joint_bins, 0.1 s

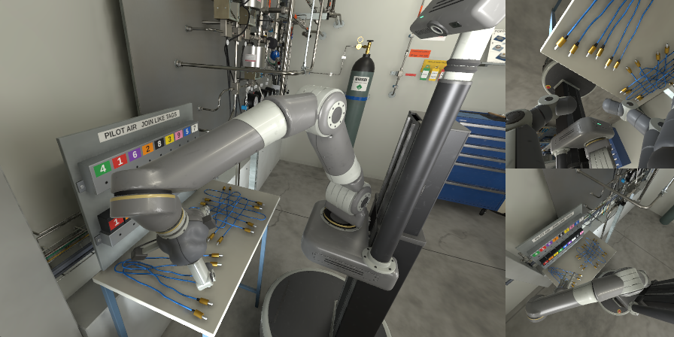R joints -60 33 2 77 -50 118 70, 345 428 907, -5 -45 -89, 70 -65 29, 37, tips 0 -31 158, 30 125 157, 0 29 160, -30 125 157. Torso joints 561. Camera 97 750 1353, 36 -82 -45, -90 -43 6

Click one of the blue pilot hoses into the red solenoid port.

131 129 127 132 143 112 152 62 128 128 128 128 128 128 128 128 128 128 128 128 128
